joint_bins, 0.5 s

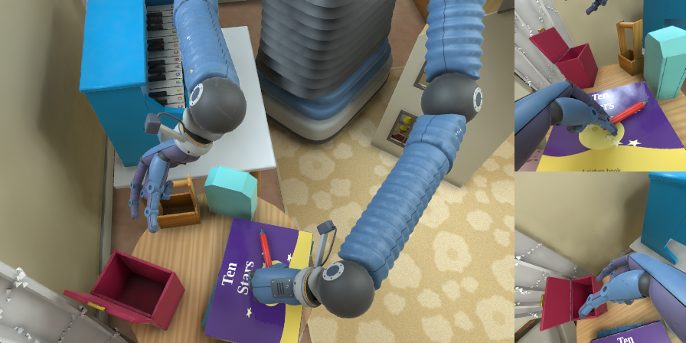R joints 73 -14 -52 58 -4 -92 168, 973 245 670, 79 32 -52, 0 -85 -53, 37, tips 15 4 143, 15 78 143, 6 34 80, -8 32 70. L joints 54 33 -16 61 78 -82 -37, 860 435 485, -26 -31 -92, -76 65 -1, 6, tips 17 -22 145, 15 -50 143, 7 -36 79, -9 -32 71. Torso joints 147. Camera 1060 572 1301, -39 -33 -86, -66 76 1

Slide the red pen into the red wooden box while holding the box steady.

162 130 82 79 190 162 78 82 128 128 128 128 128 128 128 128 128 128 128 128 128 128 128 128 128 128 128 0 129 118 128 130 135 123 128 127 123 128 128 122 128
